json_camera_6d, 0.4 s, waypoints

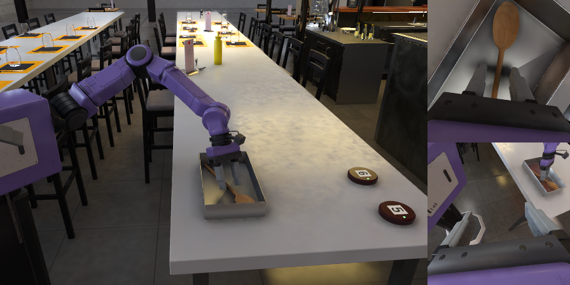R -428 -1 681, 31 22 92, 95 -15 -28, 94. L 50 126 1072, 20 98 4, -88 20 -43, 43. Camera 601, 0 -90 -43
{"right": {"position": [-0.428, -0.001, 0.681], "rotation": [-0.073, -0.964, 0.257, 0.949, -0.146, -0.280], "gripper": 0.094}, "left": {"position": [0.050, 0.126, 1.072], "rotation": [0.432, -0.055, -0.900, -0.879, 0.199, -0.434], "gripper": 0.043}}

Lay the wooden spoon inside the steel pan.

{"right": {"position": [-0.429, -0.001, 0.681], "rotation": [-0.073, -0.964, 0.257, 0.949, -0.147, -0.280], "gripper": 0.094}, "left": {"position": [0.051, 0.051, 1.036], "rotation": [0.425, -0.053, -0.904, -0.883, 0.197, -0.427], "gripper": 0.043}}
